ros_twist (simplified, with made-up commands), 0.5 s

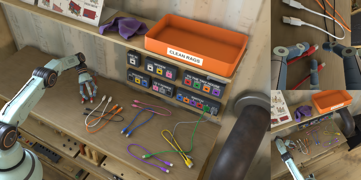R 564 -39 41, -41 -65 -64, -91 28 30, 42, tips 0 -25 147, 21 12 147, -35 14 149. Base. Camera -347 -930 1298, 61 37 -70, 52 -86 0

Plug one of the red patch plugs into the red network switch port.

twist: {linear: {x: -0.030, y: 0.081, z: 0.080}, angular: {x: 0.02, y: 0.09, z: -0.05}}
gripper: {position: 0.033}
thumb: {thumb_x: 0.000, thumb_y: 0.000, thumb_z: 0.000}
index: {index_x: 0.000, index_y: 0.000, index_z: 0.000}
middle: {middle_x: 0.032, middle_y: -0.002, middle_z: -0.004}
cmd_vel: {linear: {x: 0.000, y: 0.000}, angular: {z: 0.000}}
